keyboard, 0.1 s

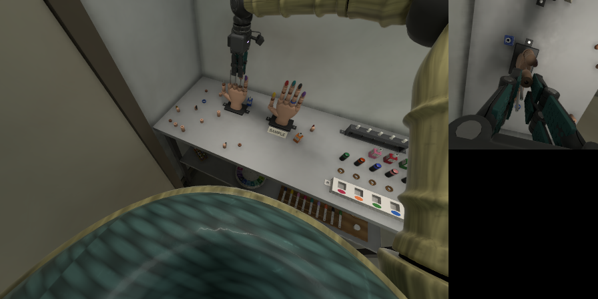R 63 394 684, 0 100 -1, -45 0 -89, 17. Camera 1367, 0 83 56, 100 0 0

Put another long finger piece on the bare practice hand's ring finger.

> f10 x17
